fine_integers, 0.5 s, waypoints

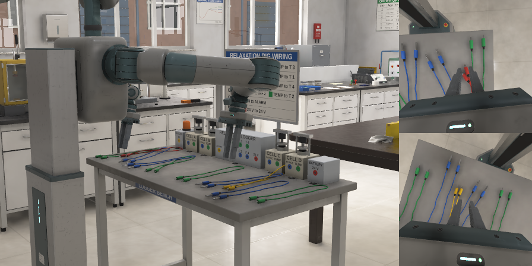R 467 -272 119, -26 -4 -97, -18 98 0, 22. L 409 442 55, -26 -2 -97, -10 99 0, 22. Base. Camera -838 -1776 542, 60 78 -17, 79 -61 -1
46728,-27201,11915,2564,-28679,277,2240,40906,44181,5538,1511,-28769,137,2249,0,0,0

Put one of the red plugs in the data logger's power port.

46693,-27194,11924,2566,-28680,277,2240,39523,44026,2147,3758,-28565,443,1649,1,-5,-4
